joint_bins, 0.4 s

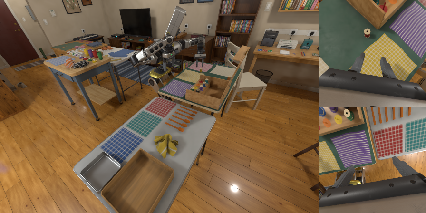R joints 156 77 -117 119 -58 115 -137, 282 -336 282, 0 0 -100, 5 -100 0, 110. L joints 90 72 -85 142 86 -64 17, 335 146 124, 29 -42 -86, -83 -56 0, 46. Torso joints 292. Base. Camera 899 -1179 728, -52 57 -63, 78 63 -7

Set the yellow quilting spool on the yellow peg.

128 128 128 128 128 128 128 255 104 201 119 126 150 151 35 106 128 128 128 128
